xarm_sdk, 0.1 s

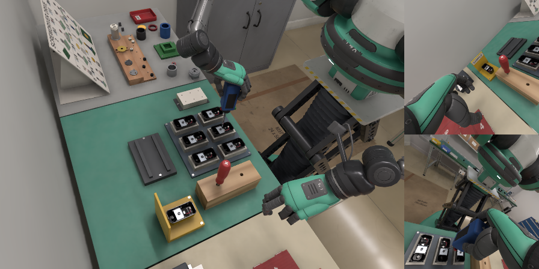R 372 -125 1008, -14 5 -99, -93 32 15, 36, tips 15 20 124, 22 71 126, 4 71 125, -13 68 122, -28 67 109. L 444 237 1011, -1 -3 -100, -97 26 0, 54, tips 15 -12 124, 23 -81 125, 6 -81 126, -10 -40 66, -21 -40 59. Base. Camera 775 337 1584, -35 -49 -80, -89 45 11
right.set_servo_cartesian([371.8, -125.5, 1008.3, 171.3, 0.3, -109.1])
right.set_gripper_position(318)
right.move_thumb(15.4, 20.3, 124.3)
right.move_index(21.9, 71.0, 125.6)
right.move_middle(4.2, 71.4, 125.3)
right.move_ring(-12.5, 68.2, 122.0)
right.move_little(-27.6, 67.2, 109.3)
left.set_servo_cartesian([443.9, 237.3, 1011.0, 179.8, -1.6, -105.2])
left.set_gripper_position(476)
left.move_thumb(15.1, -12.2, 124.3)
left.move_index(23.5, -80.9, 125.1)
left.move_middle(6.1, -81.1, 125.5)
left.move_ring(-9.8, -39.9, 66.1)
left.move_little(-21.0, -39.5, 59.5)
base.move(0.0, 0.0, 0.0)

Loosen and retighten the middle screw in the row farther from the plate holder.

right.set_servo_cartesian([372.7, -126.2, 1006.9, 171.3, 0.3, -109.1])
right.set_gripper_position(188)
right.move_thumb(18.6, 62.3, 107.2)
right.move_index(20.6, 47.1, 118.2)
right.move_middle(4.9, 58.1, 121.1)
right.move_ring(-11.7, 62.2, 120.1)
right.move_little(-27.5, 67.1, 109.3)
left.set_servo_cartesian([443.7, 237.4, 1011.0, 179.8, -1.6, -105.2])
left.set_gripper_position(477)
left.move_thumb(15.1, -11.7, 124.3)
left.move_index(23.5, -81.1, 125.1)
left.move_little(-20.7, -39.5, 59.6)
base.move(-0.1, -0.1, 0.0)
